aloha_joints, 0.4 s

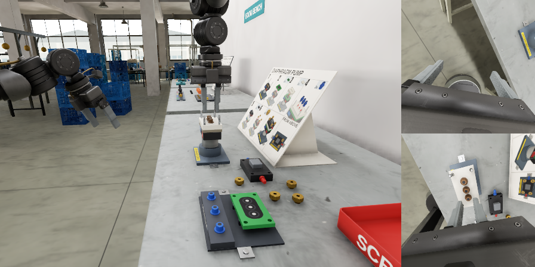R joints 85 13 -111 72 -67 2 111, 582 -145 162, 0 0 -100, 64 -77 0, 24. L joints -6 2 -16 121 0 -90 16, 426 157 111, 40 -11 -91, -3 -99 11, 110. Torso joints 912. Base. Camera -7 -512 298, 79 54 -29, 56 -83 -2
[-0.102, 0.035, -0.286, 2.117, 0.003, -1.575, 0.283, 1.00, 1.491, 0.218, -1.941, 1.254, -1.175, 0.043, 1.937, 0.22, 0.912, 0.000, 0.000, 0.000]

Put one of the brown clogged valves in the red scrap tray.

[-0.104, 0.034, -0.283, 2.118, 0.004, -1.575, 0.280, 1.00, 1.443, 0.201, -1.956, 1.198, -1.141, 0.027, 1.906, 0.22, 0.912, 0.000, 0.000, 0.000]
